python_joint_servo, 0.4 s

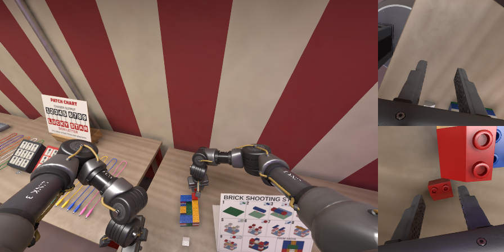R joints 60 10 -99 74 -68 -24 147, 467 -93 41, 0 0 -100, -6 100 0, 46. L joints 73 16 -127 135 -71 -41 114, 248 180 131, 0 0 -100, 100 -8 0, 38. Torso joints 899. Base. Head -6 40. Camera 135 -9 824, 76 -8 -64, -10 -99 0
right.servo_j([1.054, 0.180, -1.720, 1.286, -1.189, -0.418, 2.573])
right.gripper.move(0.046)
left.servo_j([1.267, 0.271, -2.212, 2.356, -1.244, -0.712, 1.986])
left.gripper.move(0.038)
torso.move(0.899)
base.move(0.000, 0.000, 0.000)
head.move(-0.100, 0.701)

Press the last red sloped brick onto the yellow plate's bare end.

right.servo_j([1.020, 0.163, -1.735, 1.212, -1.131, -0.419, 2.508])
